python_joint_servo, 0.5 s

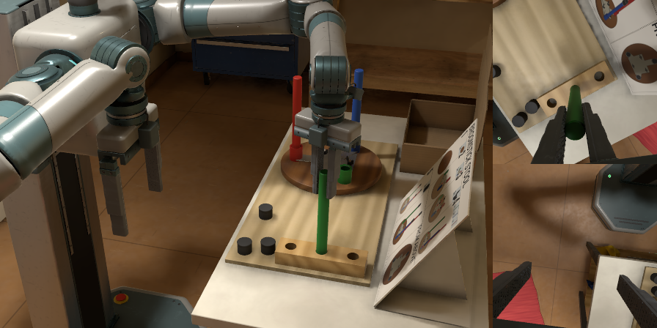R joints 99 81 -66 140 -63 109 -115, 331 -390 330, 0 1 -100, 2 100 1, 128. L joints 97 6 -95 85 97 -86 -34, 599 -71 209, 0 0 -100, 93 -38 0, 23. Torso joints 662. Base. Camera 776 -1236 944, -25 83 -50, 96 27 -2
right.servo_j([1.725, 1.414, -1.150, 2.447, -1.101, 1.900, -1.999])
right.gripper.move(0.128)
left.servo_j([1.691, 0.109, -1.656, 1.487, 1.695, -1.509, -0.588])
left.gripper.move(0.023)
torso.move(0.662)
base.move(0.000, 0.000, 0.000)

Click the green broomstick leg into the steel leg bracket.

right.servo_j([1.726, 1.412, -1.149, 2.449, -1.099, 1.900, -1.995])
left.servo_j([1.769, 0.165, -1.591, 1.511, 1.763, -1.594, -0.611])
left.gripper.move(0.000)
